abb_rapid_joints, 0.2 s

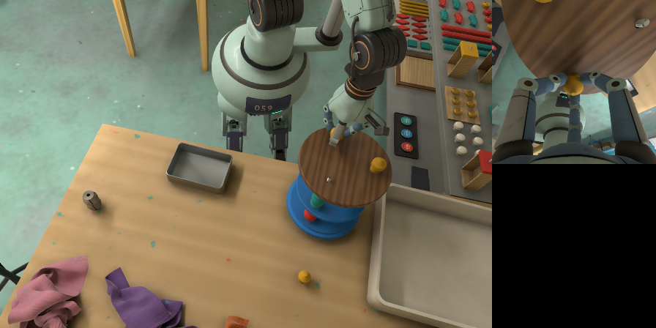R joints -16 3 120 -3 50 113, 354 96 278, 0 -1 -100, -10 -99 1, 25, tips 0 -20 145, 17 9 145, -18 12 145. Torso joints 291. Base. Camera 828 -226 962, -51 12 -85, 13 99 6
MoveAbsJ [-15.5,2.7,120.5,-2.7,50.5,113.0], vmax, fine, tool0;
g_MoveTo 25.1;
Set_thumb [0.0,-20.3,144.7];
Set_index [17.0,8.8,145.1];
Set_middle [-18.4,12.5,145.4];
Set_torso [290.7];
Set_base [0.0,0.0,0.0];

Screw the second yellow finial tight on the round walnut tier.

MoveAbsJ [-15.5,2.6,120.6,-2.5,50.1,116.6], vmax, fine, tool0;
g_MoveTo 10.1;
Set_thumb [0.0,-2.6,135.3];
Set_index [-8.5,6.6,133.0];
Set_middle [1.2,-12.5,128.9];
Set_base [-0.1,0.0,0.0];
